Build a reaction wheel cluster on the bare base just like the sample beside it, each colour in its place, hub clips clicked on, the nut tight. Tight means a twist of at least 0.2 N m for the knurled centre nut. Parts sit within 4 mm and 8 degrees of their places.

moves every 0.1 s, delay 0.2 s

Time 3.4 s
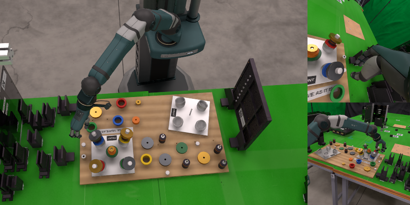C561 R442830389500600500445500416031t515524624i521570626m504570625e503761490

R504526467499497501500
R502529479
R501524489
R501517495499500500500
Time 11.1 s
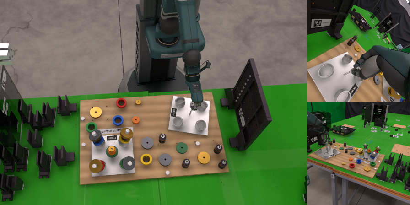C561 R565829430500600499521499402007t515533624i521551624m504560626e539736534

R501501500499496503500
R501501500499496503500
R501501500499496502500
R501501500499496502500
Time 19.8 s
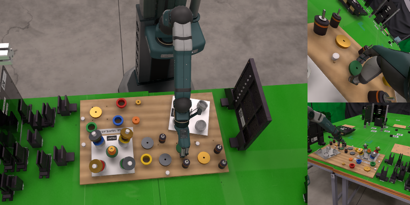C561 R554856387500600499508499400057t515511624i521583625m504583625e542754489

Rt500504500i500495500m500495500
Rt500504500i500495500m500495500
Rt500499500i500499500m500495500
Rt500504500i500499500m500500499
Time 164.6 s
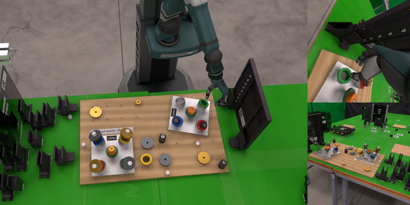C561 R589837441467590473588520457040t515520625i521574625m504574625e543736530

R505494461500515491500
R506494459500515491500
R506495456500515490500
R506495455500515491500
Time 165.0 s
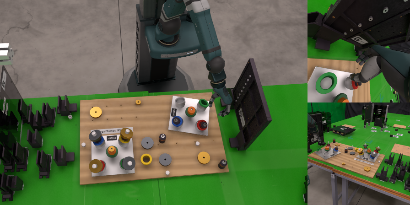C561 R592834425473594479579509439043t515517624i521576625m504576625e547738522

R505494453501515491500
R506494451502515491500
R506495450502515491500
R507494449503515491500
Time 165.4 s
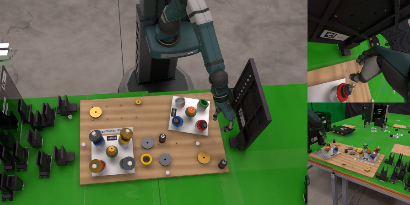C561 R594832406482597486564500423043t515517624i521576625m504576625e551743509

R507494449503514491500
R506494449503513492500
R506496450503513493500
R505504458503511494500
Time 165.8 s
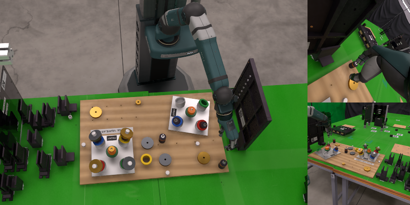C561 R597830384493600494545498411043t515517624i521576625m504576625e555752493

R504512470502508496500
R502515485501504497500
R501514495
R500509499499500500500
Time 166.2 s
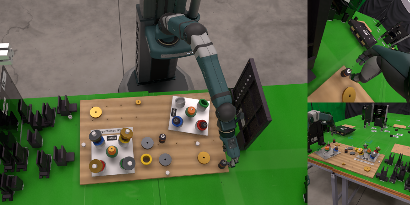C561 R599832368500600499532499405043t515517624i521576625m504576625e558766479

hold
hold
hold
hold
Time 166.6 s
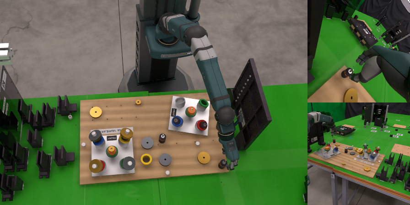C561 R599836367500600499532498405043t515517624i521576625m504576625e559768477

R500509500
R500519501
R499525501
R499525500
R500521500
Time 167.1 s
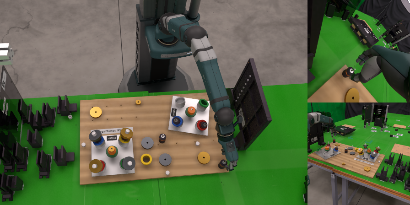C561 R599840368500600499532498405043t515517624i521576625m504576625e559769477

R500515500
R500508501
hold
R500500500
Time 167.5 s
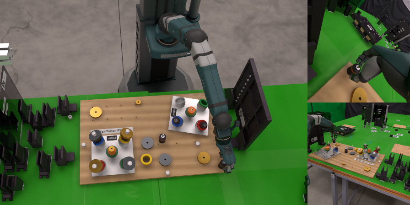C561 R599849368500600499532498405043t515517624i521576625m504576625e559771475

hold
Rt500506500i500495500m500495500
hold
Rt500506500m500495500
Rt500505500i500496500m500495500
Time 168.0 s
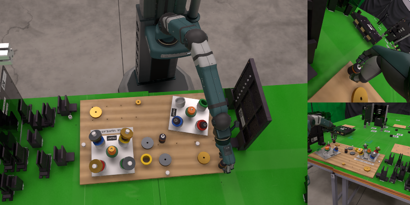C561 R599849368500600498532498405042t515518624i521575625m504575625e559771475

Rt500504500i500496500m500495500
Rt500504500i500496500m500495500
Rt500504500i500496500m500498500
Rt500503499i500499499
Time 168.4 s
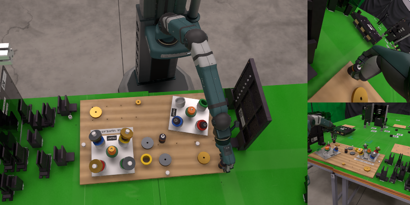C561 R599849368500600498532498405029t516525624i521569625m504569625e559771475

Rt500509498i500496499m500497499
Rt501514496i499492498m500495498
Rt501515496i499491498m500494498
Rt501515496i499490498m500493498
R500499500t501513497i500492498m501494498
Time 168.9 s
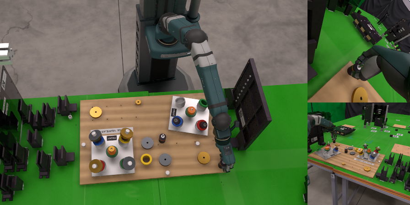C561 R599849368500600498532498405026t516527624i521567625m504567626e559771475

R500495500t500510498i500494499m501495499
R500488500
R500480500
R500475500
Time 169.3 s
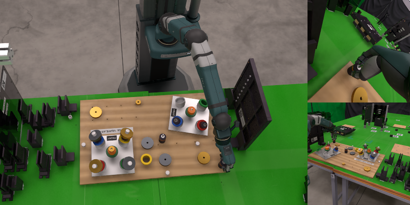C561 R599849368500600499532498405025t516527624i521567625m504567625e559771475

R499482500t501513497i499493498m500495498
Rt501514496i499492497
R500500500t501516495i499491497m500494497
Rt501516496
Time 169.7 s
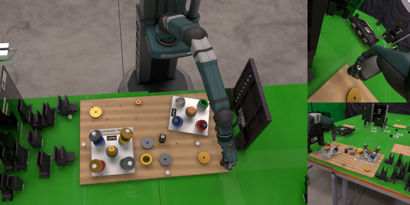C561 R599840368500600498532498405025t515527624i521567625m504567626e559769477

R500497500t501515496i500491498
R500488500
R499478504500499500500
R497476520498496502500
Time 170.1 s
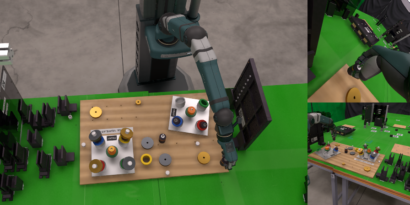C561 R599840368500600498532498405025t515527624i521567625m504567625e559769477

R495481536497492504500
R493488548496489506500
R492495553496487507500
R491498554497487508500
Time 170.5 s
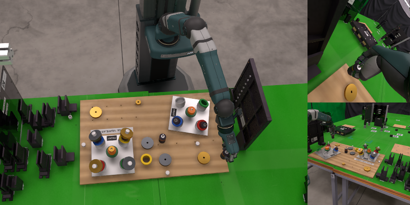C561 R598832376498600496537497407024t515527624i521567625m504567625e557760485

R492498554497487508500
R493498554497486508500
R492498555498485509500
R492498555499485510500
